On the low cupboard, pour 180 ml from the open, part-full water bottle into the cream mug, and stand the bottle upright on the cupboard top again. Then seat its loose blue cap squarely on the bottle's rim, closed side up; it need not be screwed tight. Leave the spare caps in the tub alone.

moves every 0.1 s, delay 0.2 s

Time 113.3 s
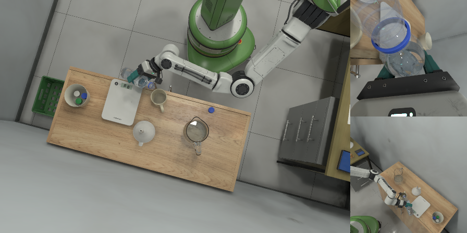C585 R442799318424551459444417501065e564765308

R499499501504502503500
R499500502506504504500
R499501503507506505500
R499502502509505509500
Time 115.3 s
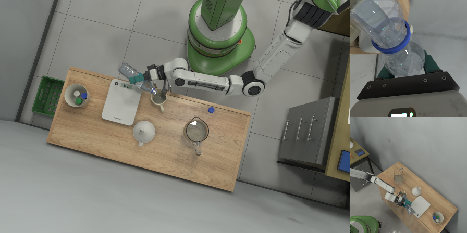C585 R442795319405523481483406469065e580780312

R501497500501500501500
R500498500501500501500
hold
hold
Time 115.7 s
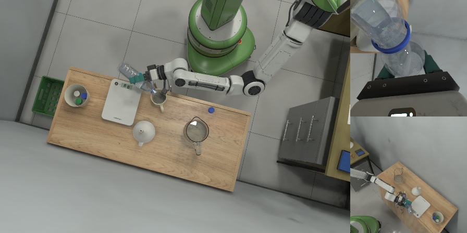C585 R442794319404522482485406468065e580781312

hold
hold
hold
hold
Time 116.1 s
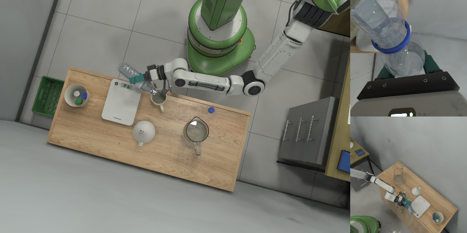C585 R441794319404522482485406468065e580781313

hold
hold
hold
hold
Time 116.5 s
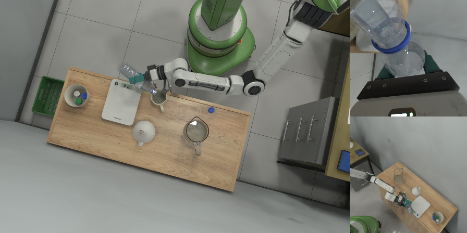C585 R441794319404522482485406468065e580781313

hold
hold
hold
hold
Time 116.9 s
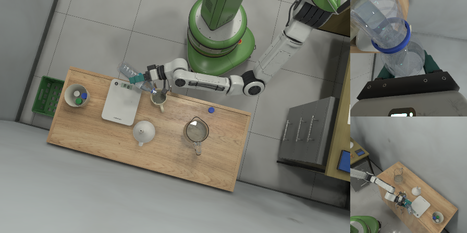C585 R441794319404522482485406468065e580781313

hold
hold
hold
hold
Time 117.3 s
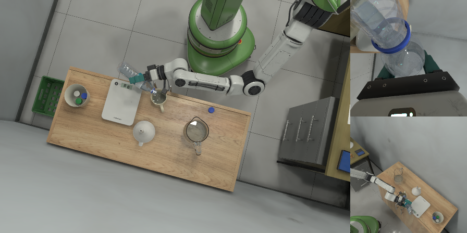C585 R441794319404522482485406468065e580781313

hold
hold
R500502500498500498500
R500504500497500496500
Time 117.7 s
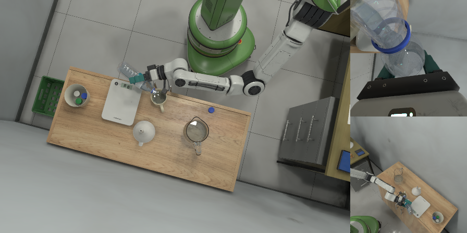C585 R441794319404522482485406468065e580781313

R500508500495500493500
R500511501492500491500
R500511501490500488500
R500509500489500486500
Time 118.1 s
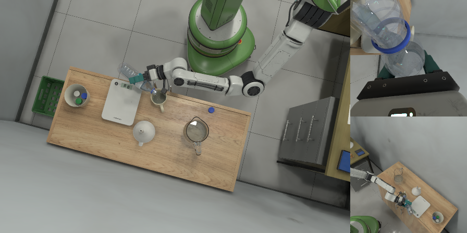C585 R442798319406529480476406475065e578778311

R503506500489500485500
R508502502489500486500e488481489
R523499507490500488500
R539498510491501490500
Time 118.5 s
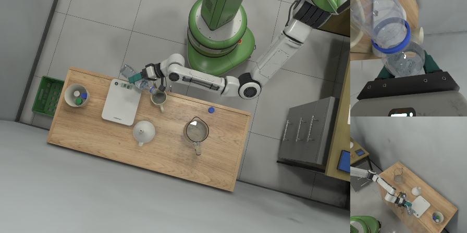C585 R444800320415545473455411492065e573771307

R550498512493501492500
R554498513493501492500
R556498509493501492500
R557498502493501492500
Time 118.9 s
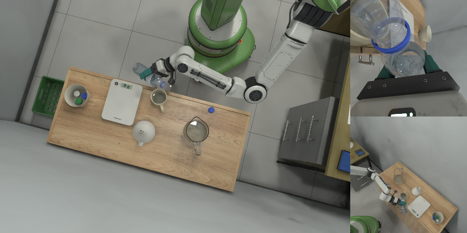C585 R462800324420552469445416502065e583773302

R556498492492501491500e534494482
R554497483491501490500
R551497475490501489500
R550497470490501489500
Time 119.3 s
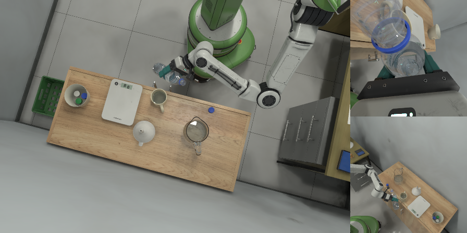C585 R486799322427558464435425513065e598771295

R549497468490501489500
R549496467490501489500
R549496467490501489500
R549496467490501489500
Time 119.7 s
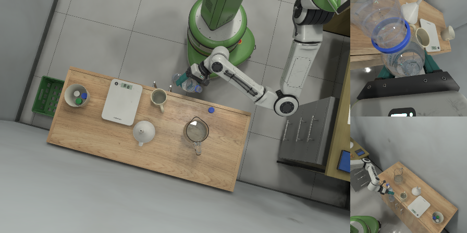C585 R509798307437564455423442526065e613762286

R548496467490501489500
R548496466490501489500
R548496466490501489500
R547496465490501489500
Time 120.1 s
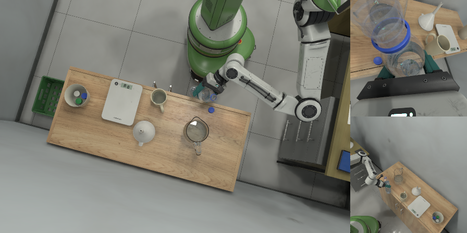C585 R527797295446566448416458534065e629749280

R544495462491501489500
R539495458491501490500
R530496452491501490500
R522497448492501491500
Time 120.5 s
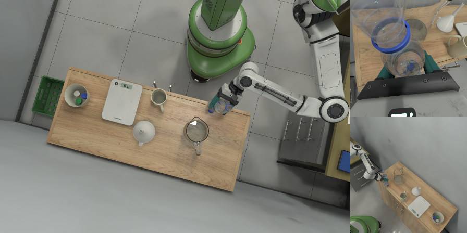C585 R548795277456565438411479541065e644733279

R515496445493501492500
R511497445493501493500e502473498
R508501449493501493500e497480497
R506508457495501494500e494489497
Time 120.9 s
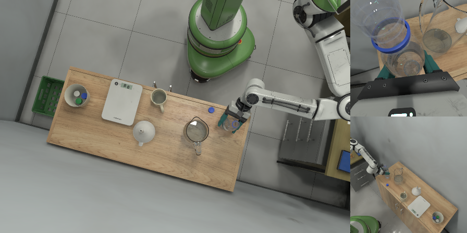C585 R553794256462563433410492543065e649720278

R505515473497500497500
R502520487498500499500
R500520497
R500516500
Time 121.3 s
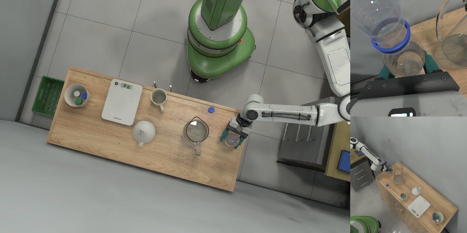C585 R555801243465561429410500544065e647720278

R500509501
hold
hold
hold
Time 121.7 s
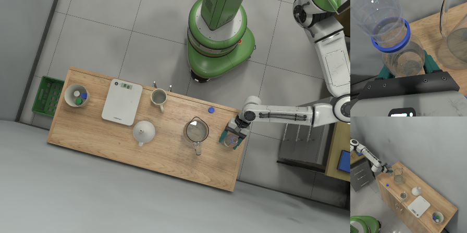C585 R555804243465561429410500544065e647723278

hold
hold
hold
hold
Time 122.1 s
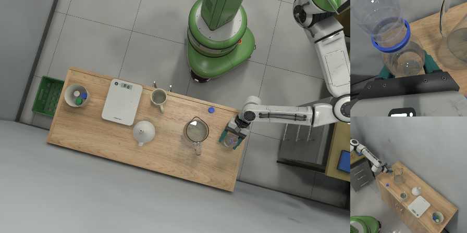C585 R555804243465561429410500544065e647723278

hold
hold
hold
hold
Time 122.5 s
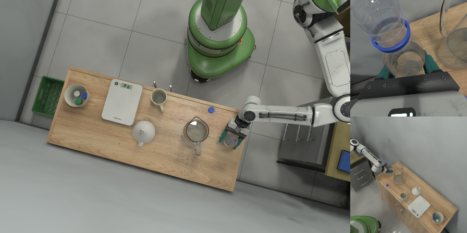C585 R555804243465561429410500544065e647723278

R500500500500500500530
hold
hold
hold
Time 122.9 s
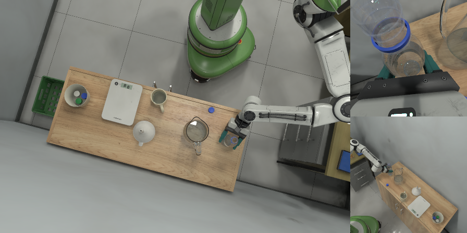C585 R555804243465561429410500544068e646723278

hold
hold
hold
hold
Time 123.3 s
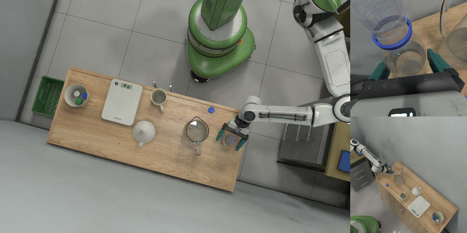C585 R555804243465561429410500544094e647724278

R502499503
R505498509
R509496518
R513495528
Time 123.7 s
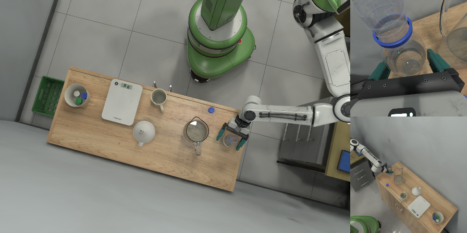C585 R556804245465561429410500544094e648723278

R514495537500501500500
R512497545500502500500
R504501550500505500495
R491507551500509500500
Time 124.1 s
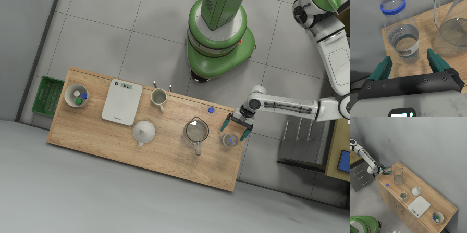C585 R562802262463561430411500546094e653725281

R481513549499511500500
R475516548499512500495
R475515544499511501495
R478513538499510501495
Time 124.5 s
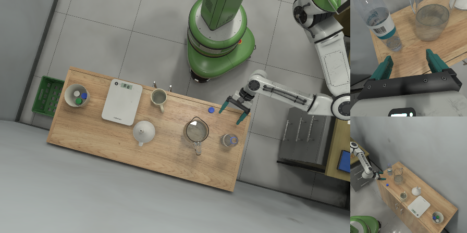C585 R555807280454561435419500558087e648735281

R483510530500509500495
R488507521500506500495
R493504512500503500495
R497502505500502500495
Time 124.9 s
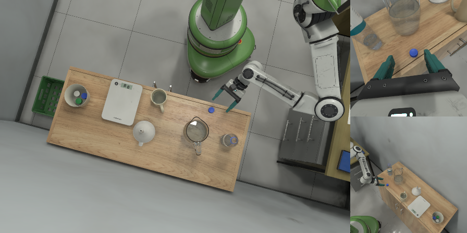C585 R548811293446560441426500568077e641742281

R499500501500501500495
R500500500500500500495
R500500500500500500495
R500500500500500500495
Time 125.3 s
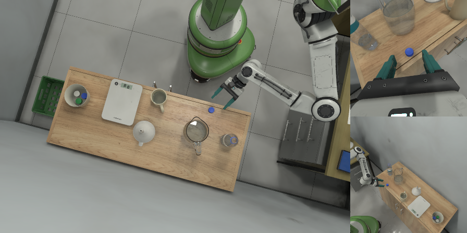C585 R547812295445560442427500569067e640743281

R500499500500500500495
R498501498500500500496
R495506494
R490511489500500500495
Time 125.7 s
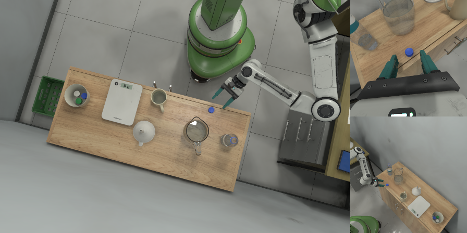C585 R546812294445560442428500569058e640743281

R485515485
R484517483
R487516486
R491513490
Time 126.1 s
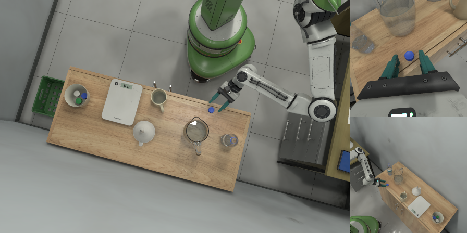C585 R541818289445560442427500569053e636745280

R493511494
R496508496
hold
R500501500
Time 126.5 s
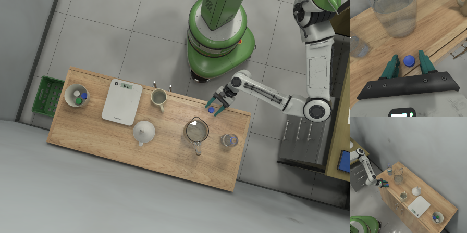C585 R538823285445560442427500569053e634747281

R500500500500500500496
hold
hold
hold
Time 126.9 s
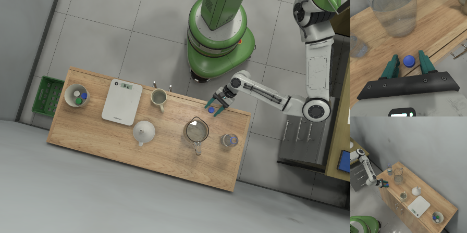C585 R538823285445560442428500569053e634747281

hold
R500500501500500500496
hold
R500500500500500500496
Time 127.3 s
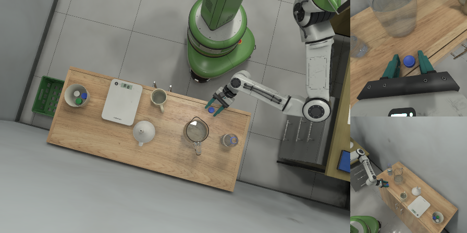C585 R538823285445560442428500569045e634747281

hold
R500499500500500500496
hold
R500500500500500500496
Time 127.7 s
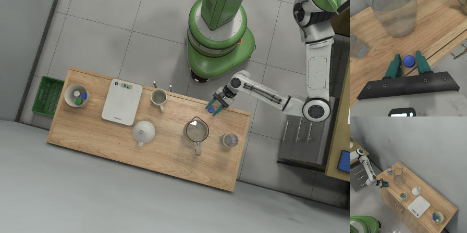C585 R538823285445560442428500569037e634747281

R500500500
R500500500500500500496
hold
R500500500500500500496
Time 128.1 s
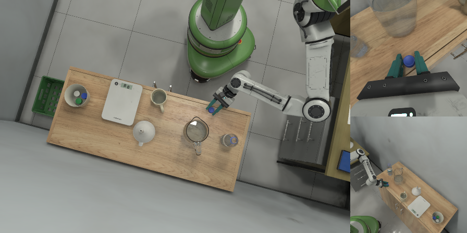C585 R538823285445560442428500569031e634747281

hold
hold
R500499500
R500494500
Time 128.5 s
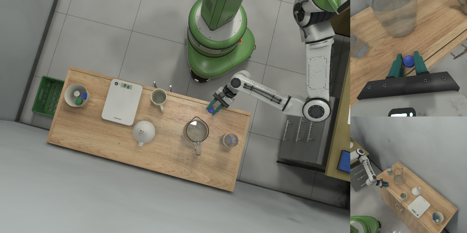C585 R538823285445560442428500569031e634747281

R500487500
R500483500
R500482500
R500487500
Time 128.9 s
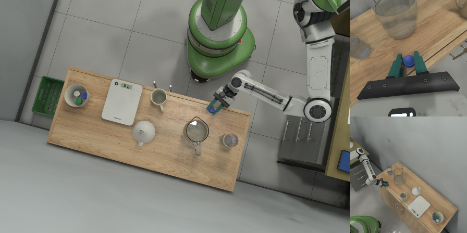C585 R538818285445560442428500569031e634745280

hold
hold
hold
R501494498500499500500
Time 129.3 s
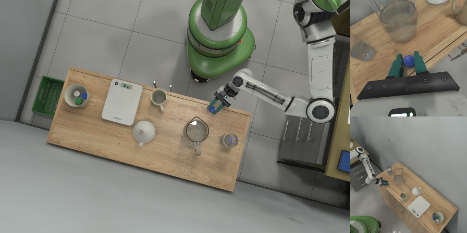C585 R538816285445560442428500569031e634743279

R504487495500498500500
R506478490500497500500
R508470486500497500500
R511462483500496500500
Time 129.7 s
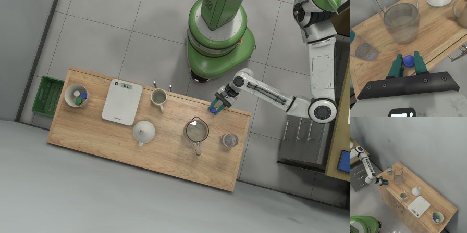C585 R540811283446560441426500567031e636739278

R513457480500495500500
R513454479500494500500
R513454478500494500500
R514455477500494500500
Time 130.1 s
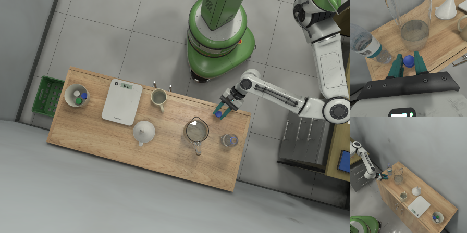C585 R545793275451560437421500562031e642725277

R516457474500493500500
R518460471499493500500
R520463469499492500500
R520467469500492500500e518466511
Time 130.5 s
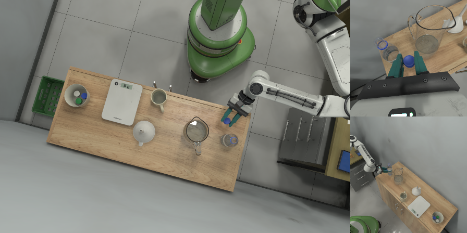C585 R552775264457560432416500554031e650708278

R517472471500493500500e514471510
R509484474500495500500e505484505
R501497476500497500500
R496505481
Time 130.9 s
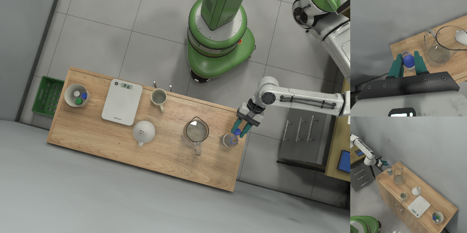C585 R558764252464560429411500545031e655697282

R495506488
R497504494
hold
hold
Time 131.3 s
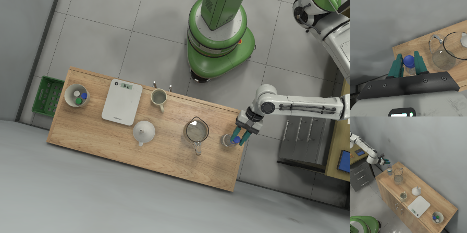C585 R557766246465560428410500544031e654698281

hold
hold
R499501500
R498503499
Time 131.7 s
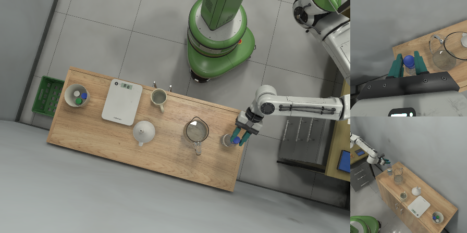C585 R557766246465560428410500544031e654698281

R498505498
R500505499
R500504500
R500503501
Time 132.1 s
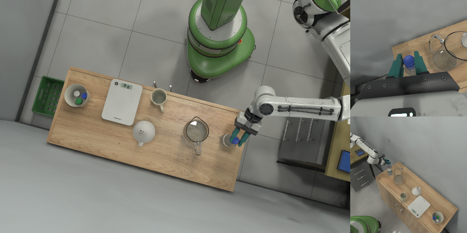C585 R556768245465560428410500544031e653700280

R500504500
R500504500
R500504500
R500504501
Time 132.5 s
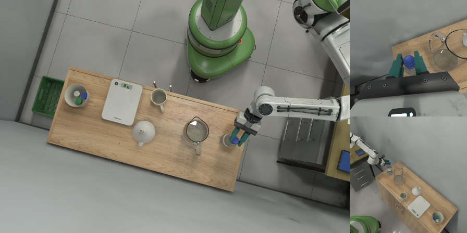C585 R556770245465560428410500544031e653701280

R500504500
R500504500
hold
R500500500
